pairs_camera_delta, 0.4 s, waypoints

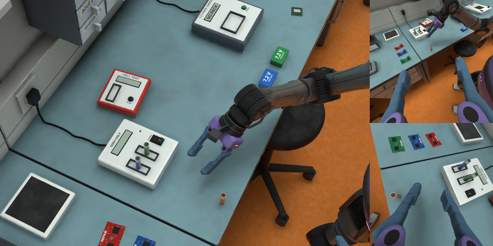R 41 95 1456, -58 69 42, -53 -72 45, 46. L 272 278 1140, -47 -30 83, 77 -60 22, 100. Camera 1374, 3 -55 -84

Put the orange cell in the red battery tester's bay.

R: position x=+84 y=+49 z=-13 rotation rx=+0.1 ry=-4.4 rz=-6.6 grip=+4 | L: position x=+0 y=+0 z=+0
